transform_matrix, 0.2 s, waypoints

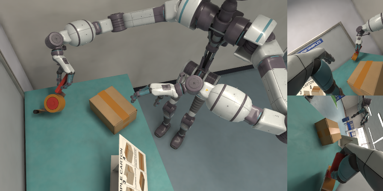R 714 -570 158, 59 7 -81, -13 99 -1, 16, tips 20 39 153, 31 74 154, 5 76 154. L 574 -80 298, 36 -35 -87, -62 60 -50, 119, tips 21 14 152, 30 -128 154, 5 -130 154. Base. Camera 1120 205 1137, -54 -29 -79, -60 79 11
right matrix: -0.799 -0.126 0.588 0.714 -0.106 0.992 0.068 -0.570 -0.592 -0.008 -0.806 0.158; gripper: 0.016; thumb: 0.020 0.039 0.153; index: 0.031 0.074 0.154; middle: 0.005 0.076 0.154
left matrix: -0.696 -0.623 0.357 0.574 -0.718 0.600 -0.352 -0.080 0.005 -0.501 -0.865 0.298; gripper: 0.119; thumb: 0.021 0.014 0.152; index: 0.030 -0.128 0.154; middle: 0.005 -0.130 0.154
base: 0.000 0.000 0.000

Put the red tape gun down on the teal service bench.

right matrix: -0.802 -0.126 0.584 0.696 -0.100 0.992 0.077 -0.574 -0.589 0.004 -0.808 0.116; gripper: 0.000; thumb: 0.025 0.070 0.141; index: 0.029 0.055 0.147; middle: 0.006 0.060 0.147
left matrix: -0.693 -0.625 0.359 0.575 -0.721 0.599 -0.349 -0.081 0.003 -0.501 -0.866 0.298; index: 0.029 -0.129 0.154; middle: 0.006 -0.130 0.155
